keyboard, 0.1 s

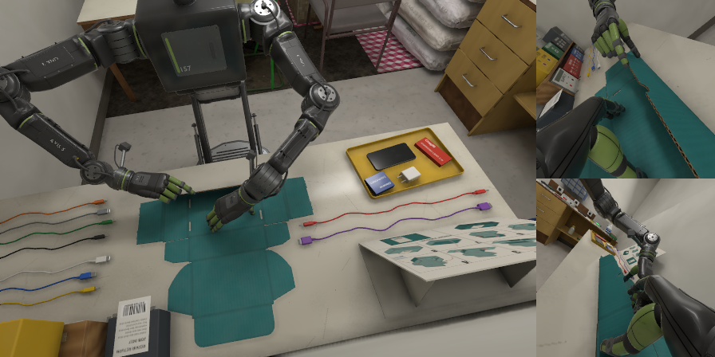R -305 705 384, 47 88 -5, 87 -47 -11, 60, tips 24 -4 124, 14 98 124, 6 43 74, -10 40 66, -21 39 60. L -145 741 322, -3 100 -3, 98 4 20, 96, tips 15 14 121, 21 -106 124, 4 -106 125, -13 -107 122, -28 -104 102. Base. Camera 755, -4 85 52, 100 5 0

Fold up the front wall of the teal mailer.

R> d11 r3 s3 q4 x15 index 0 -2 0 L> x5
